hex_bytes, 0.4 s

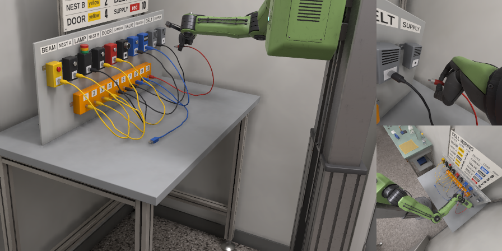R -3 477 1937, -21 90 38, 25 -32 91, 1, tips 18 36 106, 18 58 108, 7 45 62, -10 43 55. Base. Camera 676, 2 40 92, 100 -6 0

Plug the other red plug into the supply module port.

9D59248DF8D29319CFFFF7F48077F9800800800800800800800800800800800800
